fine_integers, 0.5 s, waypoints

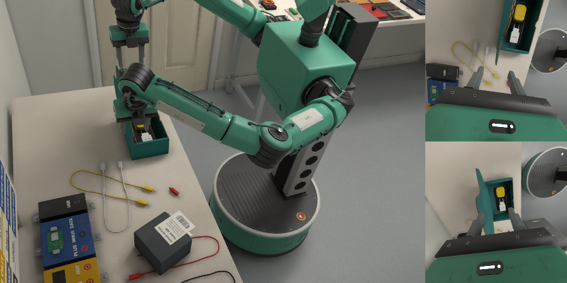R 682 -55 289, -1 0 -100, -100 -2 1, 57. L 723 174 215, 0 -24 -97, -100 -1 0, 56. Base. Camera 880 972 979, -33 -63 -70, -93 36 12
68188,-5549,28851,22367,-21943,-192,5673,72334,17427,21523,21007,-20841,2504,5628,0,0,0

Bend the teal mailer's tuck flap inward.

72513,-5426,24113,22361,-21940,-133,5673,72380,17477,21463,21005,-20834,2492,5628,-3,-5,-3
